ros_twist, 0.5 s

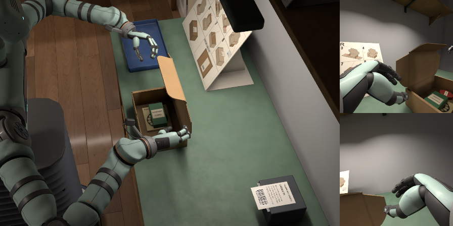R 541 -197 1011, 43 76 -48, 90 -39 19, 31, tips 13 18 105, 18 62 106, 4 61 105. L 512 208 947, 5 -81 -58, -92 18 -34, 28, tips 13 -19 105, 18 -60 105, 3 -60 106. Base. Camera 363 -1068 2095, 12 65 -75, 98 -19 -1

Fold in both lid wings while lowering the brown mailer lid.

right_twist: {linear: {x: 0.071, y: -0.024, z: -0.045}, angular: {x: 0.48, y: 0.20, z: 0.08}}
right_gripper: {position: 0.033}
right_thumb: {thumb_x: 0.000, thumb_y: -0.004, thumb_z: 0.000}
right_index: {index_x: 0.000, index_y: 0.000, index_z: 0.000}
right_middle: {middle_x: 0.000, middle_y: 0.002, middle_z: 0.000}
left_twist: {linear: {x: 0.065, y: -0.002, z: 0.039}, angular: {x: -0.38, y: 0.32, z: 0.50}}
left_gripper: {position: 0.029}
left_thumb: {thumb_x: 0.000, thumb_y: 0.000, thumb_z: 0.000}
left_index: {index_x: 0.000, index_y: 0.000, index_z: 0.000}
left_middle: {middle_x: 0.000, middle_y: 0.000, middle_z: 0.000}
cmd_vel: {linear: {x: 0.000, y: 0.000}, angular: {z: 0.000}}
